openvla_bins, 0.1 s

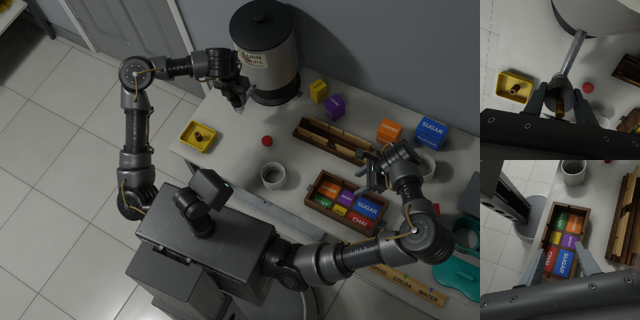R 356 70 1743, -38 38 84, 9 -89 44, 50. L -11 -203 1949, 17 45 88, 90 28 -32, 43. Base. Camera 2540, -17 -45 -88

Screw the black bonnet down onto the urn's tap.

128 128 128 128 128 128 117 128 128 128 135 145 161 76 128 128 128
